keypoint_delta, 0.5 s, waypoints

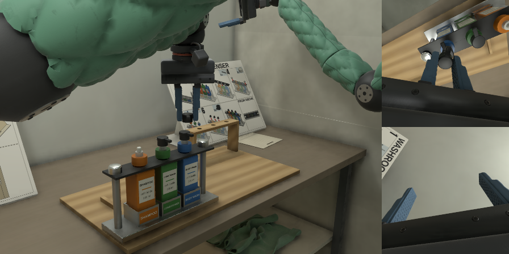R 100 -23 1392, -96 25 -9, -19 -88 -43, 110. L -7 209 824, 0 100 0, -100 0 -8, 24. Base. Camera 444, 0 28 96, 100 0 0

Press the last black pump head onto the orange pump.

R500500500 L410497428527499492472499509 B500500500
